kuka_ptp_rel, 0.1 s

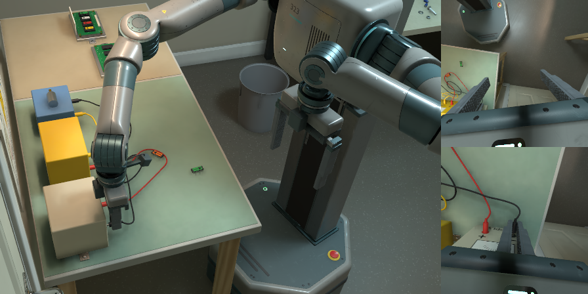R joints 84 4 -104 55 -87 74 -111, 725 3 849, 0 0 -100, 30 95 0, 11. L joints 118 60 -94 129 -67 97 -110, 433 293 1157, 0 0 -100, 0 100 0, 128. Torso joints 740. Base. Camera 1122 790 1990, -49 -52 -70, -79 61 9

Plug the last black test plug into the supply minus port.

R: PTP_REL {A1 -0.08, A2 -0.15, A3 0.08, A4 -0.80, A5 0.11, A6 0.08, A7 -0.66}
R: GRIP(0.0)
